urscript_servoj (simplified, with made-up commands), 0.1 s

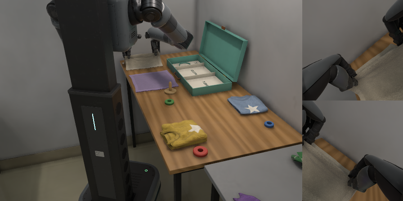R joints 38 30 -51 83 34 -51 24, 650 -65 76, 1 0 -100, 88 48 1, 0, tips 16 36 124, 24 51 125, 6 51 124, -13 48 121. L joints 18 12 -40 93 -14 -86 72, 568 98 76, 0 0 -100, -88 -47 0, 1, tips 16 -35 124, 24 -53 126, 6 -53 125, -13 -48 121. Torso joints 721. Base. Camera -1123 -586 725, 83 27 -48, 28 -96 -5
right: servoj([0.6640, 0.5209, -0.8839, 1.4403, 0.5849, -0.8960, 0.4246])
right: rq_move(255)
right: set_thumb([0.016, 0.036, 0.124])
right: set_index([0.024, 0.051, 0.125])
right: set_middle([0.006, 0.051, 0.124])
right: set_ring([-0.013, 0.048, 0.121])
left: servoj([0.3123, 0.2152, -0.6909, 1.6176, -0.2444, -1.4963, 1.2522])
left: rq_move(252)
left: set_thumb([0.016, -0.035, 0.124])
left: set_index([0.024, -0.053, 0.126])
left: set_middle([0.006, -0.053, 0.125])
left: set_ring([-0.013, -0.048, 0.121])
set_torso([0.721])
set_base([0.000, 0.000, 0.0000])

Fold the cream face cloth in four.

right: servoj([0.7008, 0.5341, -0.8728, 1.4672, 0.6165, -0.9438, 0.4272])
right: set_thumb([0.022, 0.075, 0.104])
right: set_index([0.022, 0.027, 0.112])
right: set_middle([0.006, 0.041, 0.119])
right: set_ring([-0.012, 0.048, 0.121])
left: servoj([0.3434, 0.2248, -0.6728, 1.6588, -0.2144, -1.5522, 1.2239])
left: rq_move(255)
left: set_thumb([0.022, -0.076, 0.103])
left: set_index([0.022, -0.027, 0.112])
left: set_middle([0.006, -0.041, 0.118])
set_base([0.000, 0.000, 0.0002])
